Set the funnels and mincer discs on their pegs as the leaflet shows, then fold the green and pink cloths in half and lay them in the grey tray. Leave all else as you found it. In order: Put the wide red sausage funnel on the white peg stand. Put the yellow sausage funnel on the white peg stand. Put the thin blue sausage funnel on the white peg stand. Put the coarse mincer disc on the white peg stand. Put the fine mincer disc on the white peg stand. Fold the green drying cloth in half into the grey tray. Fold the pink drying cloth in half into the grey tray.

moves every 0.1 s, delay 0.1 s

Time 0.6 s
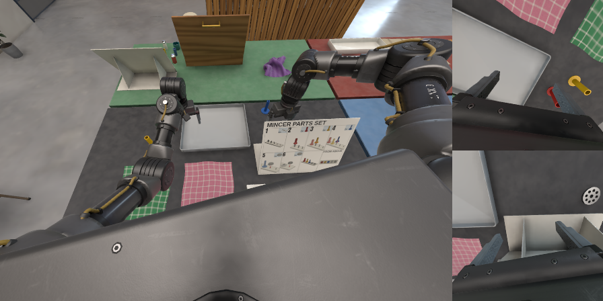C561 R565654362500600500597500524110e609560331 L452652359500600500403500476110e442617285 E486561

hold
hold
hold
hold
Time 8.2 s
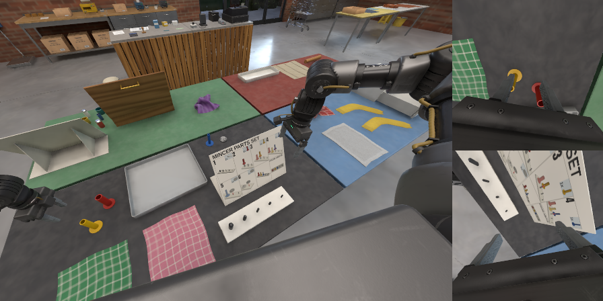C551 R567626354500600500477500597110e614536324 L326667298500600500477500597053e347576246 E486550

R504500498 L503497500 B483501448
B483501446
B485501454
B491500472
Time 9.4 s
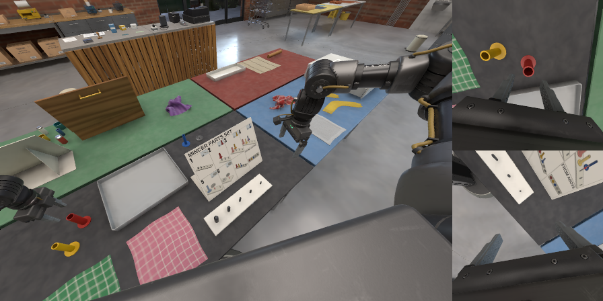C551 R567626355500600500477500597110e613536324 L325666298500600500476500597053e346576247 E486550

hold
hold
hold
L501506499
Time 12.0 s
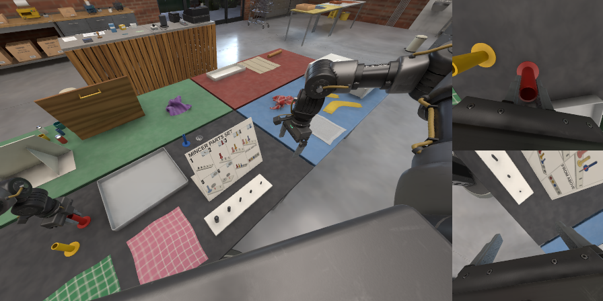C551 R567626354500600500477500597110e614536323 L326688298500600500476500597028e354589254 E486550

L513463500
L528463500500499500500
L544475500500497500500
L557489500500496499500
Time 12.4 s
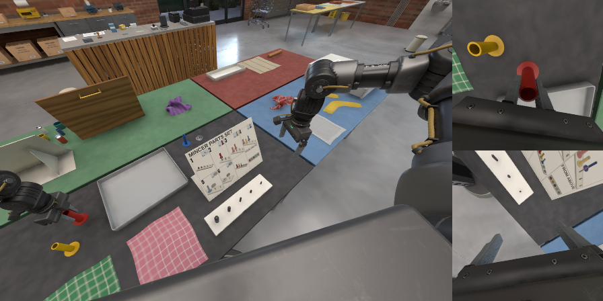C551 R567626355500600500477500597110e614536324 L333676298499600500475500597028e348582246 E486550

L561495500500496499500
L561497500500496499500e500500500
L561497501500496499500e502498509
L562497500500497499500e503495516
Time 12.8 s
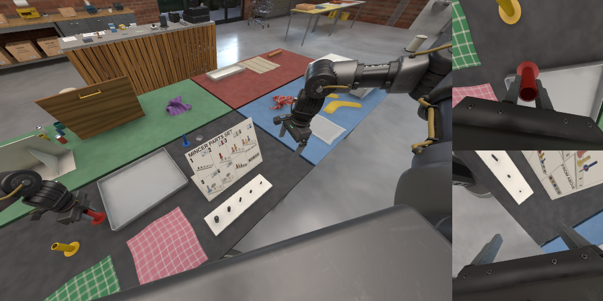C551 R567626354500600500477500597110e614536323 L357673298499600500470499595028e347583242 E486550

L562496501500497499500e506493524
L561496501500496500500e508492529
L561496501499496500500e512494534
L561497500499496500500e515494538
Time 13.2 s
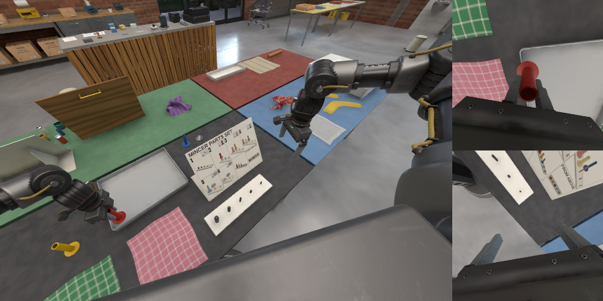C551 R567626355500600500477500597110e614536323 L381672298499600501465499594028e349580250 E486550

L560496500500496499500e519493541
L561496500500496499500e524493545
L560496500500496499500e529494547
L561496501500496500500e535494550
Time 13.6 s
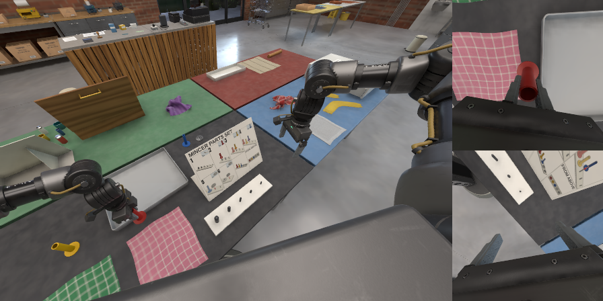C551 R567626354500600500477500597110e614536323 L405671298500600500460500592028e357578266 E486550

L560496500499497500500e541492551
L560495501499497500500e546494549
L561495500500496500500e552492548
L560496500500496500500e554495542
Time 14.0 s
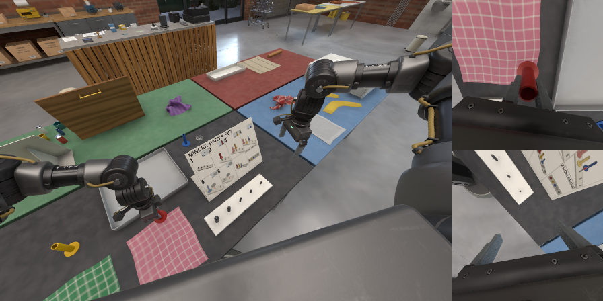C551 R567626354500600500477500597110e614536323 L429669298500600500456500590028e372575286 E486550

L560496500500496500500e557498537
L560496500500496499500e560495533
L560496500500496499500e562493529
L560496501500496500500
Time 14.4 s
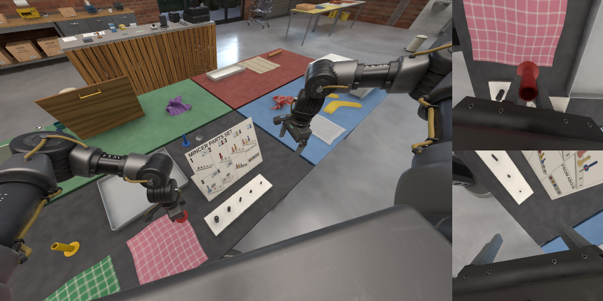C551 R567626354500600500477500597110e614536323 L453667298500600500451500587028e395573301 E486550

L560497501500496500500e564495519
L560501500500497500500e565494515
L558506500500497500500e562502508
L548509500500497499500e548509502
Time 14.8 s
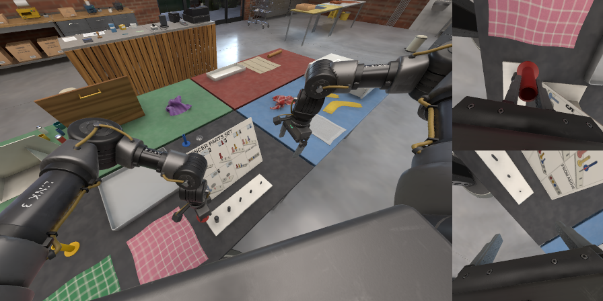C551 R567626354500600500477500597110e614536323 L477667298499600500447500585028e421571309 E486550

L535509500
L518507500501499499500
L508504499
hold
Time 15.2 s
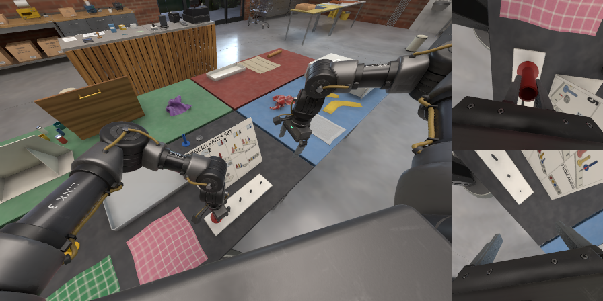C551 R567626354500600500477500597110e614536323 L489670297500600500445500583028e436574309 E486550

hold
hold
L498503500
L496506500
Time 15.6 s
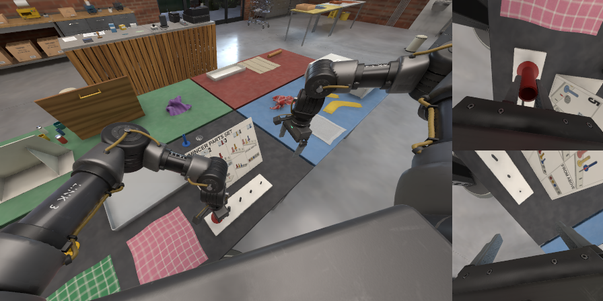C551 R567626354500600500477500597110e614536323 L489671297500600500445500583028e436574309 E486550

L496510500
L498511500
L499515500
L500517500
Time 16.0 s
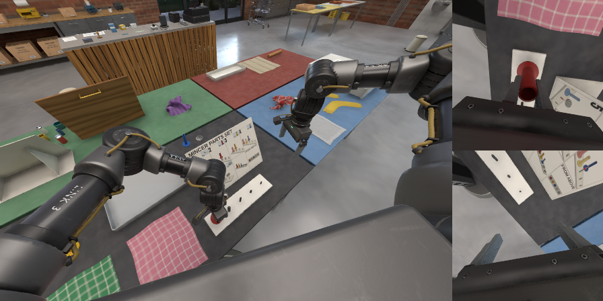C551 R567626354500600500477500597110e614536323 L488675297500600500445500583028e436577309 E486550

L500520500
L500520499
L499518500
L500514500
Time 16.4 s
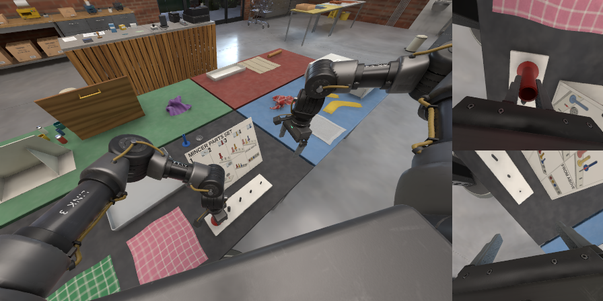C551 R567626354500600500477500597110e614536323 L488682297500600500445500583028e436583307 E486550

L500508500
hold
hold
hold
R500500500500500500460 L500500500499500500520
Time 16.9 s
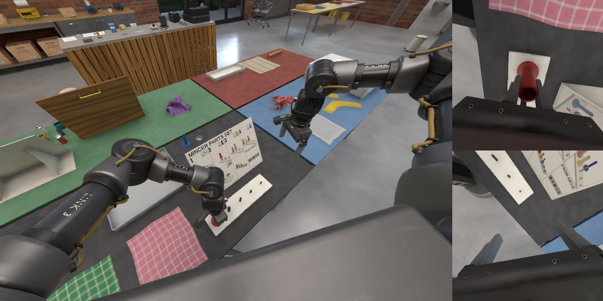C551 R567626354500600500477500597110e614536323 L488685298500600500445500583028e436586306 E486550

R500500500500500500460
R500500500500500500460
R500500500500500500460
R499500499500500500460
